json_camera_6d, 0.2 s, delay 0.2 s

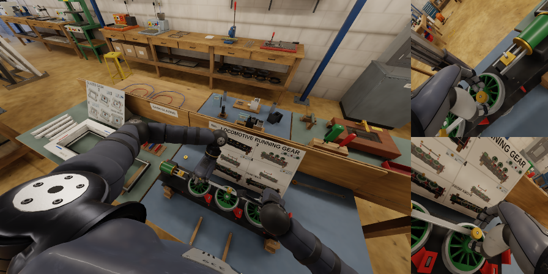R 234 279 572, 0 67 74, 60 -60 54, 30, tips 15 24 124, 24 70 125, 6 70 125, -10 41 60, -22 40 54. L -21 190 654, -1 67 74, 59 -59 54, 32, tips 15 -23 124, 24 -70 125, 6 -70 125, -10 -40 66, -21 -39 59. Base. Camera 771, 0 -67 -74
{"right": {"position": [0.234, 0.279, 0.572], "rotation": [-0.802, -0.443, 0.400, 0.597, -0.597, 0.536], "gripper": 0.030, "thumb": [0.015, 0.024, 0.124], "index": [0.024, 0.070, 0.125], "middle": [0.006, 0.070, 0.125], "ring": [-0.010, 0.041, 0.060], "little": [-0.022, 0.040, 0.054]}, "left": {"position": [-0.021, 0.190, 0.654], "rotation": [-0.805, -0.444, 0.394, 0.594, -0.595, 0.542], "gripper": 0.032, "thumb": [0.015, -0.023, 0.124], "index": [0.024, -0.070, 0.125], "middle": [0.006, -0.070, 0.125], "ring": [-0.010, -0.040, 0.066], "little": [-0.021, -0.039, 0.059]}, "base": [0.000, 0.000, 0.000]}

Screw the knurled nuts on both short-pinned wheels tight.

{"right": {"position": [0.234, 0.279, 0.572], "rotation": [-0.942, -0.250, 0.226, 0.337, -0.700, 0.629], "gripper": 0.032, "thumb": [0.015, 0.024, 0.124], "index": [0.024, 0.070, 0.125], "middle": [0.006, 0.070, 0.125], "ring": [-0.010, 0.040, 0.065], "little": [-0.021, 0.039, 0.058]}, "left": {"position": [-0.021, 0.190, 0.654], "rotation": [-0.820, -0.429, 0.379, 0.572, -0.606, 0.552], "gripper": 0.032, "thumb": [0.014, -0.023, 0.124], "index": [0.023, -0.071, 0.125], "middle": [0.007, -0.070, 0.125], "ring": [-0.010, -0.040, 0.066], "little": [-0.021, -0.039, 0.059]}, "base": [0.000, 0.000, 0.000]}
